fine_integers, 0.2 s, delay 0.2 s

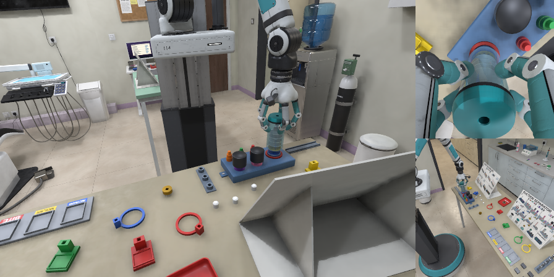R 456 282 1001, 0 0 -100, -100 1 0, 49, tips 0 -32 146, 30 -10 146, 19 26 146, -19 26 145, -31 -10 146. Base. Camera 1064 8 1319, -87 7 -48, 12 99 -7
45613,28248,100104,22132,-22277,-33,4870,0,-3231,14558,3008,-985,14568,1872,2593,14566,-1947,2635,14549,-3126,-1020,14551,0,0,0

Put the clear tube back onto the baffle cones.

45664,28199,98742,22132,-22274,-30,3365,0,-1825,13989,1016,-310,13600,589,1067,13750,-758,920,13593,-1135,-333,13653,6,-3,0
